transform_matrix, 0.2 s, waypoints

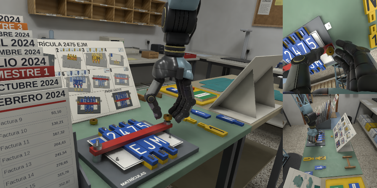R 611 101 88, -1 -1 -100, -28 -96 1, 34, tips 0 -30 176, 30 25 178, 0 27 178, -30 25 178. Base. Camera 97 511 335, 82 -49 -29, -49 -87 9
matrix: 0.961 -0.277 -0.007 0.611 -0.277 -0.961 -0.013 0.101 -0.003 0.014 -1.000 0.088; gripper: 0.034; thumb: 0.000 -0.030 0.176; index: 0.030 0.025 0.178; middle: 0.000 0.027 0.178; ring: -0.030 0.025 0.178
base: 0.000 0.000 0.000

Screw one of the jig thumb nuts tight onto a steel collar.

matrix: 0.997 -0.071 -0.004 0.610 -0.071 -0.997 -0.014 0.100 -0.003 0.014 -1.000 0.088; gripper: 0.033; index: 0.030 0.027 0.178; middle: 0.000 0.028 0.178; ring: -0.030 0.026 0.178
